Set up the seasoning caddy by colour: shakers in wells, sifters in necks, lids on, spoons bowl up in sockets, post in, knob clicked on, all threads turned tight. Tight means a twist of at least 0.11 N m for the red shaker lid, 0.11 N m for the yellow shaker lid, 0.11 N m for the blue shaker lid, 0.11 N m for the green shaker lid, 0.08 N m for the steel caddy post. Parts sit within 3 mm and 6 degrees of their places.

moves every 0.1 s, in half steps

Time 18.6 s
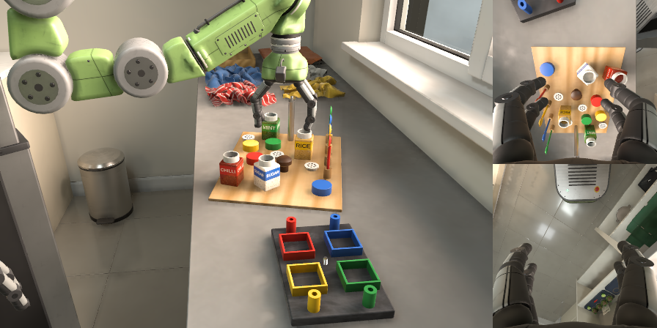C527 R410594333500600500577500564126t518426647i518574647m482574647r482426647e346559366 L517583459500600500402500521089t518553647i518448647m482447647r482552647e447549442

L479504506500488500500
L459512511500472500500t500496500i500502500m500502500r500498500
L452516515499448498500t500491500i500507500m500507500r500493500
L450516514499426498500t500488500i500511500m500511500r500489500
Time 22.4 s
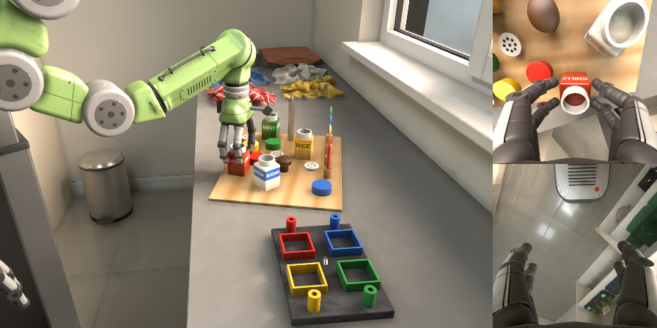C527 R410594333500600500577500564126t518426647i518574647m482574647r482426647e346559366 L491613481500600500466500406049t518532647i518467647m482467647r482533647e427568442

Lt500494500i500506500m500506500r500494500
Lt500494500i500506500m500506500r500494500
Lt500497499i500505499m500505499r500495499
Lt500491497i500515496m500515496r500486496
Lt500484495i500525492m500524492r500477492
L498486499t500482494i500527490m500527490r500474491
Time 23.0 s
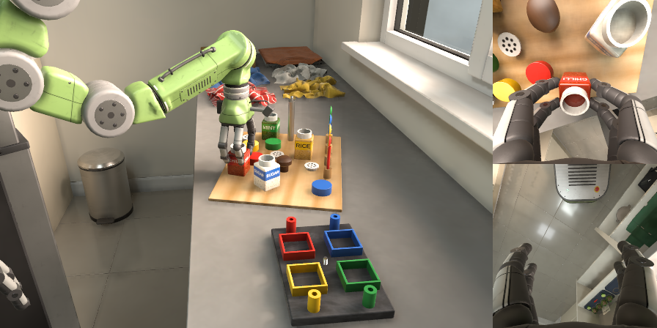C527 R410594333500600500577500564126t518426647i518574647m482574647r482426647e346559366 L491614481500600500466500406040t518528647i518471647m482472647r482528647e427568442

L498464499m500526491
L498440501500504500500i500526491
L500416500500514500500
L508410490500520500500
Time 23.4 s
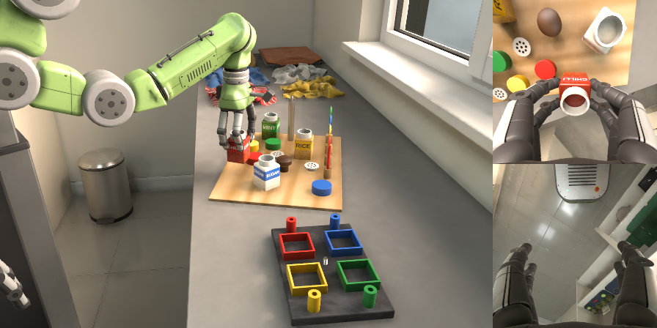C527 R410594333500600500577500564126t518426647i518574647m482574647r482426647e346559366 L491602481500600500462500408040t518528646i518472646m482472646r482528647e428562442

L526420472500524500500
L550440453500530500500
L573462433498536501500
L585480417498540501500
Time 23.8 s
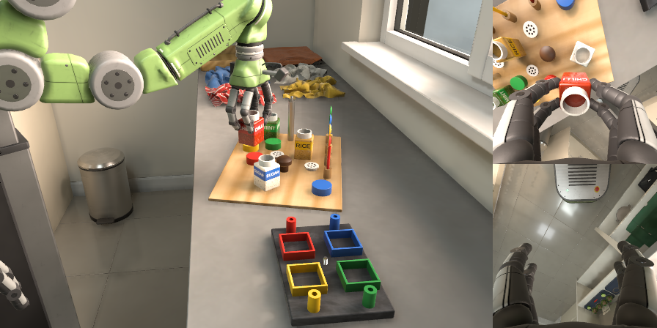C527 R410594333500600500577500564126t518426647i518574647m482574647r482426647e346559366 L501589471500600500442500418040t518528646i518472646m482472646r482528647e435554443

L587492410499544498500
L577498402499546498500
L557498391499548498500
L538496380499548498500
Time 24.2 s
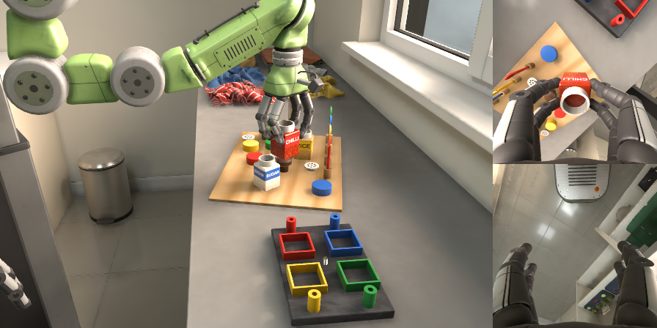C527 R411594333500600500577500564126t518426647i518574647m482574647r482426647e346559366 L518588450499600500418500442040t518528646i518472646m482472646r482528647e447552438

L518496375499546498500
L503498373498544499500
L495504373498542499500
L492512378498538499500
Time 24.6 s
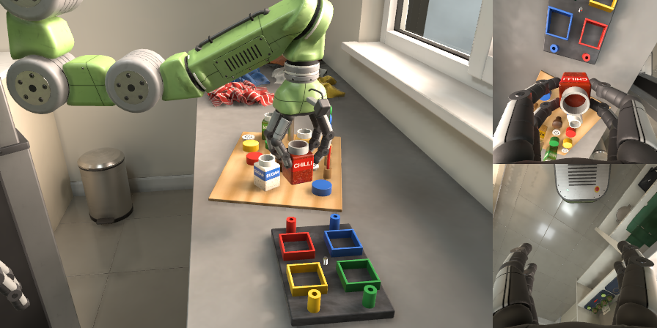C527 R410594333500600500577500564126t518426647i518574647m482574647r482426647e346559366 L521589422500600501404500473040t518528646i518472646m482472646r482528647e449552430

L489522383498534501500e498506461
L487534400498526501500e495506468
L488544426498514501500e494512477
L490542457498506499500e494516487
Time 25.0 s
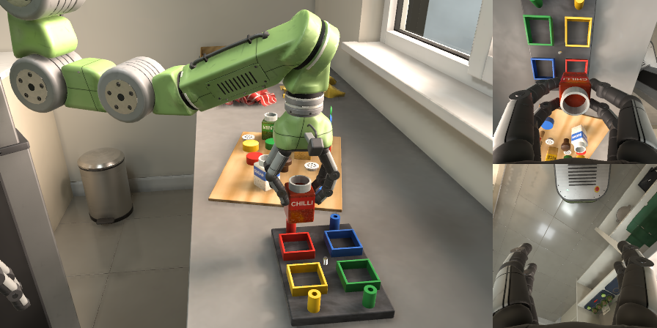C527 R411594333500600500577500564126t518426647i518574647m482574647r482426647e346559366 L519596401499600500400499492040t518528646i518472646m482472646r482528647e448554422

L495532483
L495520497
L496508501
hold
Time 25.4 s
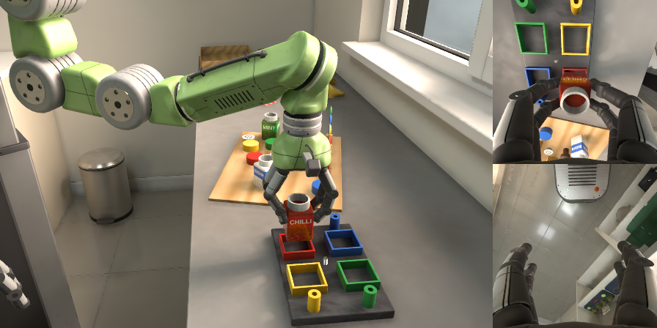C527 R410594333500600500577500564126t518426647i518574647m482574647r482426647e346559366 L519601398500600500400500492040t518528646i518472646m482472646r482528647e447556422

hold
L497506503
L498516507500502500500
L498516507
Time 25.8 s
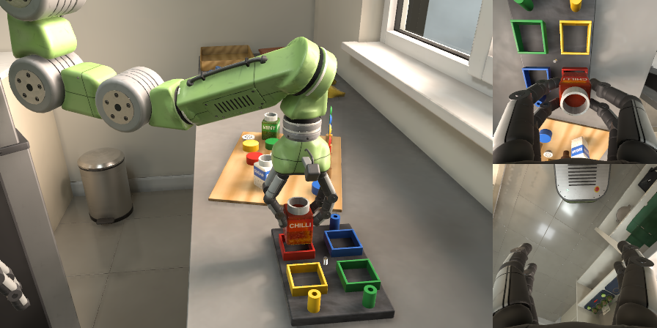C527 R410594333500600500577500564126t518426647i518574647m482574647r482426647e346559366 L519604399500600500400500493040t518528646i518472646m482472646r482528647e447558422

L497510505
L497504503
hold
hold
L498498501
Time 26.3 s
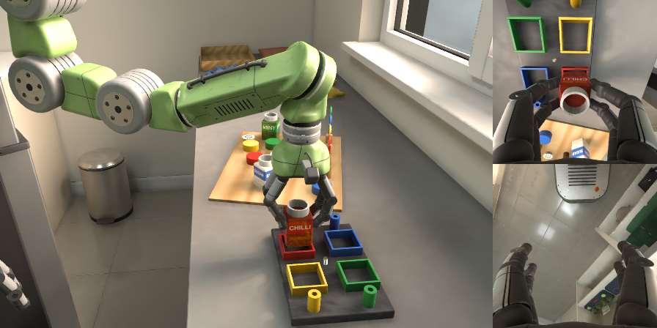C527 R410594333500600500577500564126t518426647i518574647m482574647r482426647e346559366 L519605399500600500400500493040t518528646i518472646m482472646r482528647e447558423

L498500501
L496502501
L496506501
L496508501
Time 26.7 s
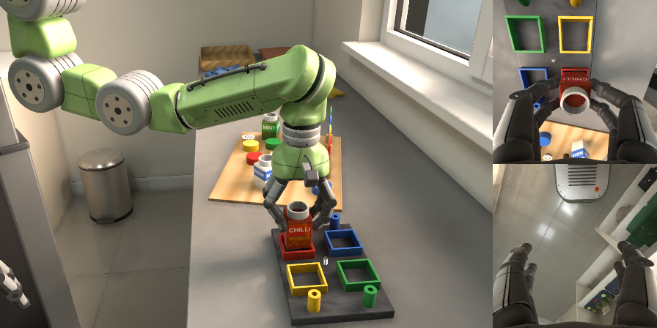C527 R410594333500600500577500564126t518426647i518574647m482574647r482426647e346559366 L519607399500600500400500493040t518528646i518472646m482472646r482528647e447559423

L498508501
L498508501
L498508501
L498508499
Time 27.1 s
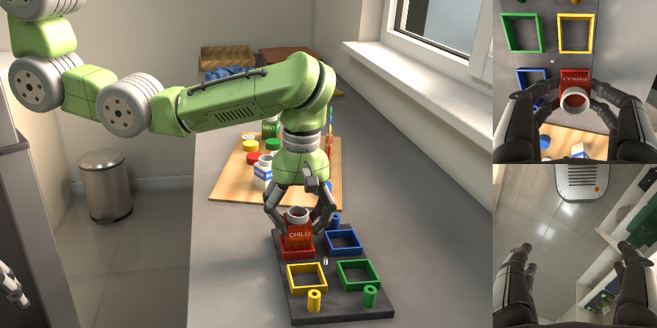C527 R410594333500600500577500564126t518426647i518574647m482574647r482426647e346559366 L519609399500600500400500493040t518528646i518472646m482472646r482528647e446560423

L496508499
L496508501
L498508501
L498506501
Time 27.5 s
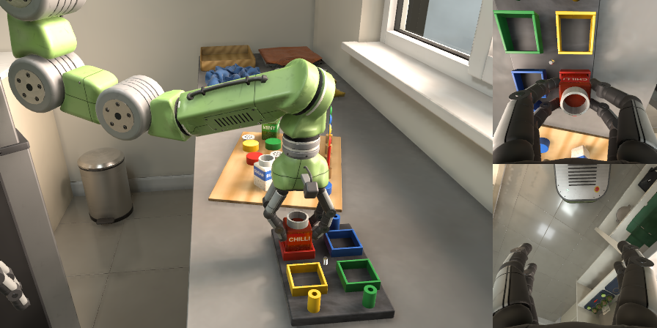C527 R410594333500600500577500564126t518426647i518574647m482574647r482426647e346559366 L519611399500600500400500493040t518528646i518472646m482472646r482528646e446561423

L498502501
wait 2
Lt500491498i500513497m500513497r500487497
Lt500501500i500501500m500501500r500499500
L496500501i500499500m500499500r500501500
L497496503t500501500i500499500m500499500r500501500
L495478505t500502500i500499500m500499500r500502500
